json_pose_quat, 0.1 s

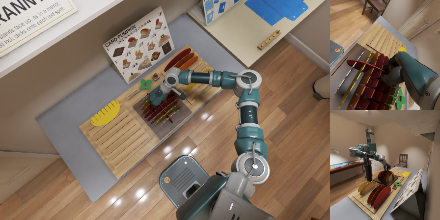R 520 -150 134, -1 -2 -100, 6 100 -2, 4, tips 15 33 125, 15 60 126, 6 42 71, -9 40 64, -21 39 58. Base. Camera 272 34 1082, 20 -19 -96, -65 -76 1
{"arm": {"position": [0.520, -0.150, 0.134], "rotation": [0.003, -0.029, -1.000, 0.008], "gripper": 0.004, "thumb": [0.015, 0.033, 0.125], "index": [0.015, 0.060, 0.126], "middle": [0.006, 0.042, 0.071], "ring": [-0.009, 0.040, 0.064], "little": [-0.021, 0.039, 0.058]}, "base": [0.000, 0.000, 0.000]}

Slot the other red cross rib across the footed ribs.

{"arm": {"gripper": 0.005, "thumb": [0.015, 0.032, 0.124], "index": [0.015, 0.061, 0.126], "middle": [0.006, 0.042, 0.072], "ring": [-0.009, 0.040, 0.066], "little": [-0.021, 0.039, 0.059]}}
